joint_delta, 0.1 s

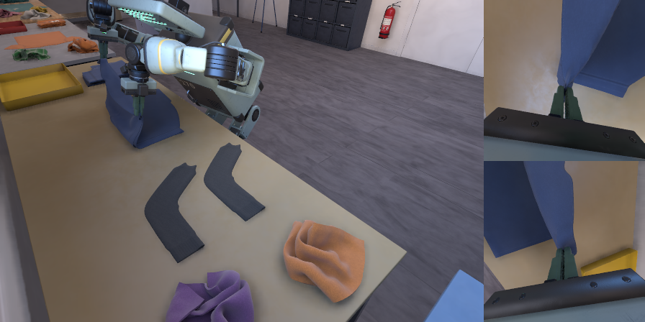R joints 160 71 -79 132 114 -110 168, 363 -315 233, 26 -6 -96, 94 -23 26, 3. L joints 153 31 -99 114 -80 81 -20, 484 89 141, 25 -5 -97, -95 21 -25, 5. Torso joints 279. Base. Camera 962 966 626, -62 -49 -61, -63 78 0

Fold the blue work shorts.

R494493498492491504491497 L500500498495496503499499 B496500498
